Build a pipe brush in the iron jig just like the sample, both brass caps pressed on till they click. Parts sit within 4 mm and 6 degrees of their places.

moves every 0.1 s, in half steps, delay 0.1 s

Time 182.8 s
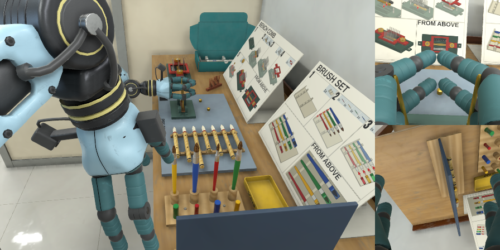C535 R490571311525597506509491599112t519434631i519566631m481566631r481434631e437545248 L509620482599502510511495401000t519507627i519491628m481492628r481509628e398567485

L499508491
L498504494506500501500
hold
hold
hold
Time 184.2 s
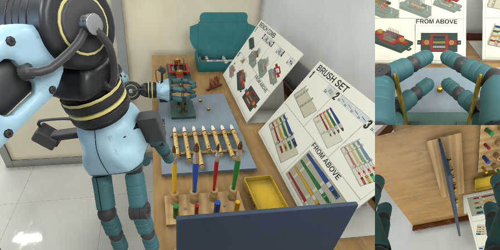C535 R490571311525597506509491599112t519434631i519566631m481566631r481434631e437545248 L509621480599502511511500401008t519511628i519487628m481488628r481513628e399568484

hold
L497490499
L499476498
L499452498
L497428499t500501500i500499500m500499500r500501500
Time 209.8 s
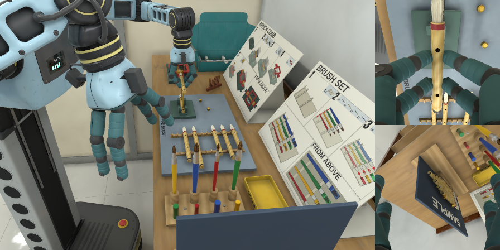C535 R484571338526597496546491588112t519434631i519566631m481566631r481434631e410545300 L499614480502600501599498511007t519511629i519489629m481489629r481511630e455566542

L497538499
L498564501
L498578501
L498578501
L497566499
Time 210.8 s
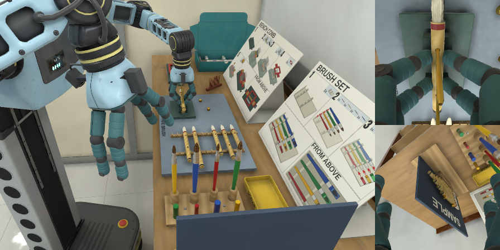C535 R484571338526597496546491588112t519434631i519566631m481566631r481434631e410545300 L499632480502600501599498511007t519511629i519489629m481489629r481511630e454571541

Lt500487494i500521489m500522488r500478488
Lt500495498i500507497m500508497r500492497
Lt500501500i500499500m500499500r500501500
Lt500503500i500497500m500497500r500503500
Lt500503500i500497500m500497500r500503500
hold
Lm500498500r500503500
Lt500503501i500497501m500497501r500503501
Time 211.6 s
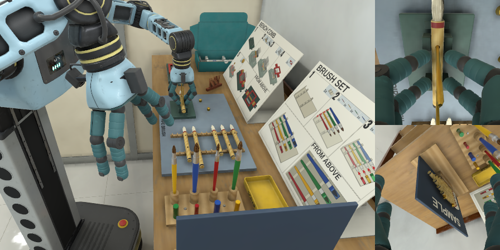C535 R484571338526597496546491588112t519434631i519566631m481566631r481434631e410545300 L499632480502600501599498511015t519515629i519484630m481485630r481515630e453571541

L498496501t500504501i500497501m500497501r500503501
L497482499i500497501m500497501r500503501
L500466493t500502501
L503458465i500498501m500498500
L506460429t500501501r500501500
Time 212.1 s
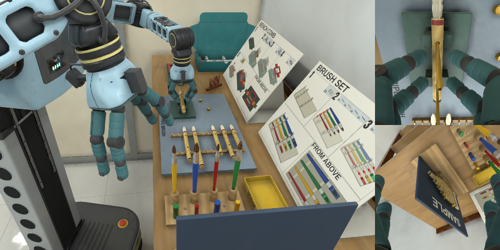C535 R484571339526597496546491588112t519434631i519566631m481566631r481434631e410545300 L500628479502600501599498511022t519519631i519481631m481481631r481519631e454570541

L509470401e573528433
L511482382e581532416
L511494375
L509502375500500500500
L506510374498500501500
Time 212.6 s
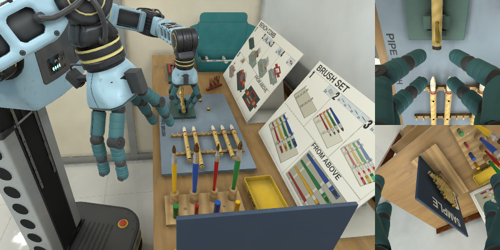C535 R484571338526597496546491588112t519434631i519566631m481566631r481434631e410545300 L502624457502600501599498511024t519520631i519480631m481480631r481520631e467576528

L504516375
L504524378498500501500
L505528387
L504530408
L501530437
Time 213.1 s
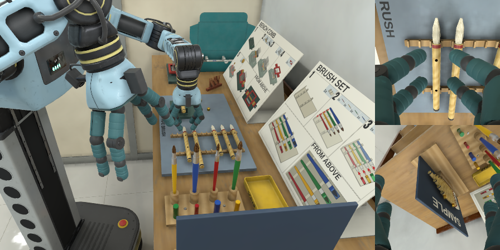C535 R484571338526597496546491588112t519434631i519566631m481566631r481434631e410545300 L503628432500600501599500511024t519520631i519480631m481480631r481520631e478581505

L500522467
L498514487
hold
hold
hold
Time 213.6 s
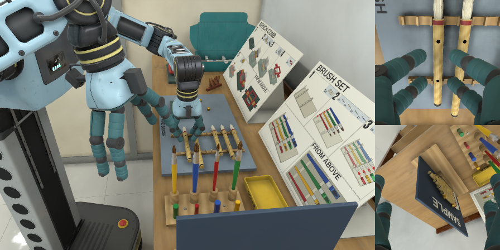C535 R483571338526597496546491588112t519434631i519566631m481566631r481434631e410545300 L503632425500600501599500511024t519520631i519480631m481480631r481520631e479583497

L498498501
L498506501t500497499i500505499m500504499r500496499
L499518503t500488496i500517494m500516495r500483494
L499530503t500496499i500506498m500505499r500494498
L499538503t500489496i500517493m500516493r500483493
L498534501t500504502i500493503m500494503r500507503
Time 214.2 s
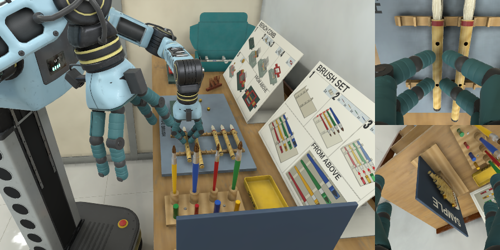C535 R483571338526597496546491588112t519434631i519566631m481566631r481434631e410545300 L504635425500600501599499511006t519513629i519490628m481489628r481510628e479584497

Lm500493503
Lt500507503i500488504m500490504r500511504
Li500492503m500493502r500507503
Li500497501m500498501r500503501
Li500501500r500502501
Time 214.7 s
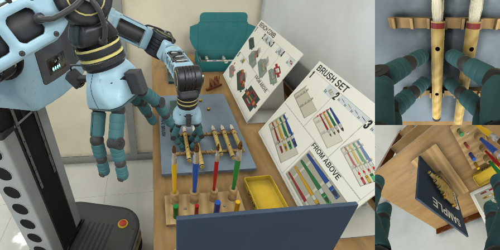C535 R484571338526597496546491588112t519434631i519566631m481566631r481434631e410545300 L504639425500600501599500511018t519516631i519482632m481483631r481516631e478586497

Lt500497500i500505500m500505500r500497501
Lt500489496i500518493m500517493r500484494
Lt500478489i500532482m500532482r500468482
Lt500477488i500533479m500533480r500467479
L498496501t500484493i500524487m500523488r500476487
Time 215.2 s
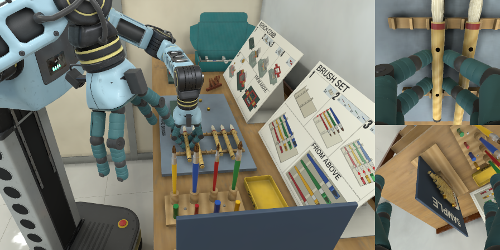C535 R484571338526597496546491588112t519434631i519566631m481566631r481434631e410545300 L504639425500600501599499511007t519511630i519489630m481489630r481511630e478586497

L498482501t500489496i500517492m500516492r500483492
L498462504
L496434512
L495410525t500489496i500516493m500516493
L492400546t500490496r500484493
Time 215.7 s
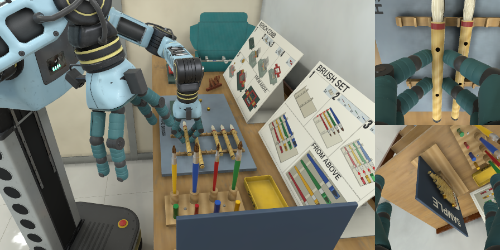C535 R484571338526597496546491588112t519434631i519566631m481566631r481434631e410545300 L503632426501600500599499511007t519512630i519488630m481488630r481512630e479584498

L491400566i500515493m500515494r500485493e504448557
L488404580t500491496i500515494m500514494r500486494e501432571
L486408588i500514494m500513494r500487494e495422583
L483424598t500492497m500513495e480432590
L480444609i500513494r500488495
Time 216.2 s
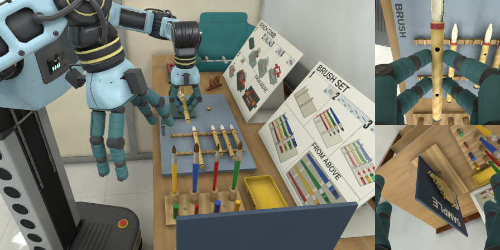C535 R484571338526597496546491588112t519434631i519566631m481566631r481434631e410545300 L502611440501600500599499511008t519512630i519488630m481488630r481512630e479573510

L480468619499500503500m500512495
L480484626
L480494626t500493497i500512495
L481498620
L482500600m500511495r500489495
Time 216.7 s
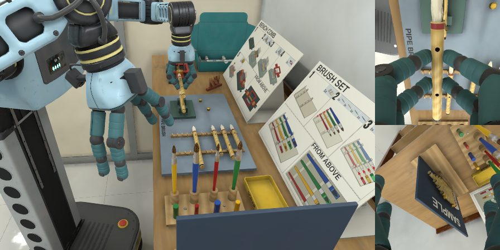C535 R484571338526597496546491588112t519434631i519566631m481566631r481434631e410545300 L498606464501600499599499511008t519512630i519488630m481488630r481512630e468565531

L487500575
L491504544
L495508522m500512495r500488495
L497510507t500492497i500513494
L498510501
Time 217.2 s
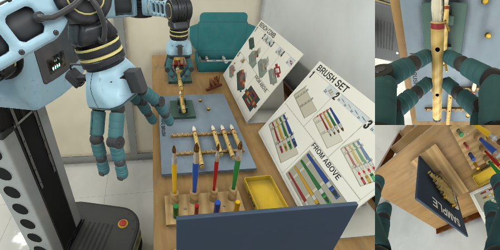C535 R484571339526597496546491588112t519434631i519566631m481566631r481434631e410545300 L496607477500600499599500511008t519512630i519488630m481488630r481512630e456562541

L498506501
hold
hold
hold
L507504507502500496500
L514508515504500495500
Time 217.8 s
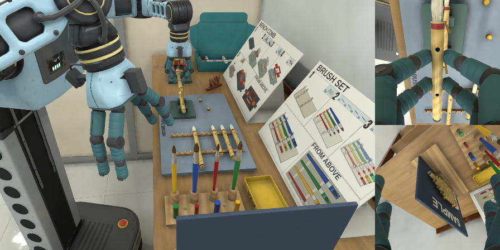C535 R484571339526597496546491588112t519434631i519566631m481566631r481434631e410545300 L496608477500600500599500511008t519512630i519488630m481488630r481512630e456562541

L517512518
L513512516
L507514510
L503514505
L498518501
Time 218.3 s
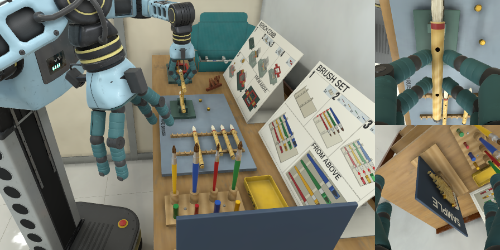C535 R484571339526597496546491588112t519434631i519566631m481566631r481434631e410545300 L499610479502600501599498511008t519512630i519488630m481488630r481512630e456563542

L498518501
L497514499
hold
hold
L498500501
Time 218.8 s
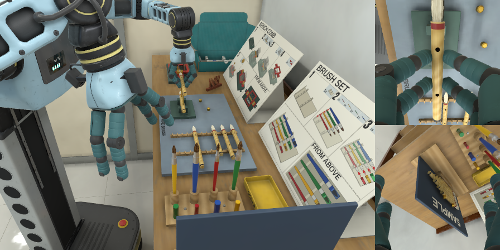C535 R484571338526597496546491588112t519434631i519566631m481566631r481434631e410545300 L499613479502600502599498511008t519512630i519488630m481488630r481512630e455563542

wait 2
L498516501
L498536501
L498560501
L497574499
L498572501
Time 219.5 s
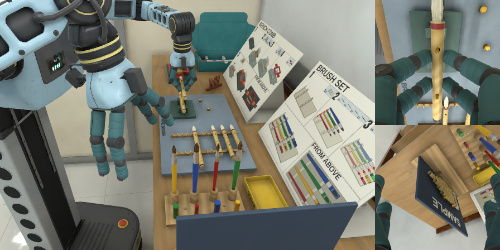C535 R484571338526597496546491588112t519434631i519566631m481566631r481434631e410545300 L500619480502600502599498511008t519512630i519488630m481488630r481512630e455565542

L498562501
L498538501
L497518499
hold
hold
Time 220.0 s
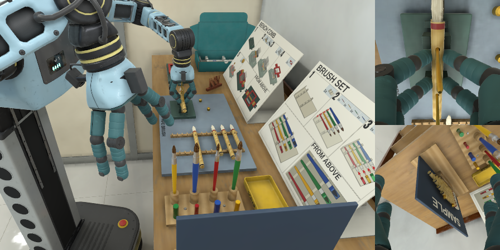C535 R484571339526597496546491588112t519434631i519566631m481566631r481434631e410545300 L500630480502600502599498511008t519512630i519488630m481488630r481512630e455568541

hold
Lt500496498i500507497m500507497r500493497
Lt500499500i500501500m500501500r500499500
Lt500502500i500498500m500498500r500502500
Lt500504500i500496500m500496500r500504500
Lt500505500i500496500m500496500r500505500
hold
